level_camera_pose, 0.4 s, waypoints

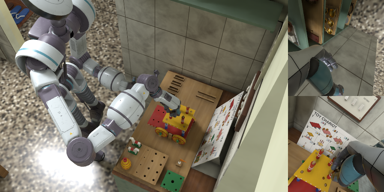R 98 1469 842, 2 100 -1, 90 -2 -44, 5, tips 21 45 153, 33 70 154, 8 71 154. L -95 1874 1321, -16 34 93, -70 -70 14, 56, tips 22 -19 153, 30 -96 155, 6 -96 154. Base. Camera 2585, -3 84 54, 100 3 0
R524867460502600499590498456005t500500500i500500500m500500500 L476969580484534593430430514056t500500500i500500500m500500500 B500500500

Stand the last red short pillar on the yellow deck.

R525869463502600499590498456000t501515495i498492497m500492496
